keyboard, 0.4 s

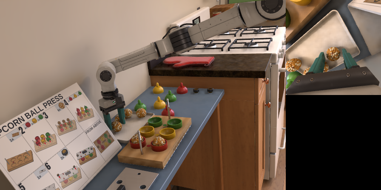R -192 556 1145, 0 100 0, -79 0 -62, 56. Base. Camera 598, -5 36 93, 99 14 0

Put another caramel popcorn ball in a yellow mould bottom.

> f4 w1 x6
